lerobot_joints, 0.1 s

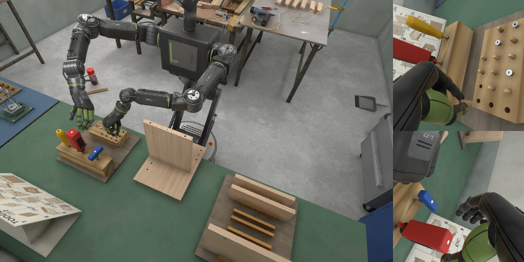R joints 114 43 -117 81 116 -32 -71, 660 -209 1065, 67 -15 -73, 14 99 -8, 68, tips 15 5 125, 21 88 125, 4 88 125, -13 89 121, -28 90 109. L joints 78 -4 -85 70 45 -64 29, 559 -145 910, 19 18 -96, -70 71 -1, 0, tips 15 -38 124, 16 -56 125, 7 -44 65, -10 -42 58, -22 -41 52. Torso joints 413. Base. Camera 1030 462 1778, -60 -23 -77, -41 91 6
{"right_j1.pos": 113.5, "right_j2.pos": 42.9, "right_j3.pos": -117.3, "right_j4.pos": 80.8, "right_j5.pos": 116.1, "right_j6.pos": -31.8, "right_j7.pos": -70.7, "right_grip.pos": 71, "right_thumb_x.pos": 15.0, "right_thumb_y.pos": 5.3, "right_thumb_z.pos": 124.7, "right_index_x.pos": 21.4, "right_index_y.pos": 88.0, "right_index_z.pos": 125.5, "right_middle_x.pos": 3.9, "right_middle_y.pos": 88.4, "right_middle_z.pos": 125.5, "right_ring_x.pos": -12.5, "right_ring_y.pos": 88.8, "right_ring_z.pos": 121.3, "right_little_x.pos": -27.9, "right_little_y.pos": 90.3, "right_little_z.pos": 108.9, "left_j1.pos": 77.6, "left_j2.pos": -3.6, "left_j3.pos": -85.3, "left_j4.pos": 69.6, "left_j5.pos": 45.0, "left_j6.pos": -64.3, "left_j7.pos": 29.4, "left_grip.pos": 0, "left_thumb_x.pos": 15.2, "left_thumb_y.pos": -38.1, "left_thumb_z.pos": 124.3, "left_index_x.pos": 16.0, "left_index_y.pos": -56.3, "left_index_z.pos": 125.4, "left_middle_x.pos": 6.5, "left_middle_y.pos": -44.3, "left_middle_z.pos": 65.1, "left_ring_x.pos": -10.1, "left_ring_y.pos": -42.2, "left_ring_z.pos": 57.9, "left_little_x.pos": -21.8, "left_little_y.pos": -41.2, "left_little_z.pos": 52.4, "t1.pos": 412.9, "forward.pos": 0.0, "left.pos": 0.0, "turn_left.pos": 0.0}

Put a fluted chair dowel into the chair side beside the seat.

{"right_j1.pos": 113.6, "right_j2.pos": 42.8, "right_j3.pos": -117.4, "right_j4.pos": 80.8, "right_j5.pos": 116.1, "right_j6.pos": -31.9, "right_j7.pos": -70.6, "right_grip.pos": 71, "right_thumb_x.pos": 15.7, "right_thumb_y.pos": 4.6, "right_thumb_z.pos": 124.8, "right_index_x.pos": 21.4, "right_index_y.pos": 87.9, "right_index_z.pos": 125.5, "right_middle_x.pos": 3.9, "right_middle_y.pos": 88.7, "right_middle_z.pos": 125.5, "right_ring_x.pos": -12.5, "right_ring_y.pos": 88.9, "right_ring_z.pos": 121.3, "right_little_x.pos": -28.0, "right_little_y.pos": 91.0, "right_little_z.pos": 108.9, "left_j1.pos": 81.0, "left_j2.pos": 1.7, "left_j3.pos": -84.4, "left_j4.pos": 78.1, "left_j5.pos": 48.1, "left_j6.pos": -68.2, "left_j7.pos": 30.7, "left_grip.pos": 0, "left_thumb_x.pos": 16.7, "left_thumb_y.pos": -47.6, "left_thumb_z.pos": 121.3, "left_index_x.pos": 18.0, "left_index_y.pos": -46.3, "left_index_z.pos": 122.4, "left_middle_x.pos": 6.5, "left_middle_y.pos": -45.3, "left_middle_z.pos": 63.1, "left_ring_x.pos": -10.1, "left_ring_y.pos": -43.2, "left_ring_z.pos": 55.9, "left_little_x.pos": -21.6, "left_little_y.pos": -41.9, "left_little_z.pos": 51.4, "t1.pos": 412.6, "forward.pos": 0.0, "left.pos": -0.2, "turn_left.pos": 0.0}
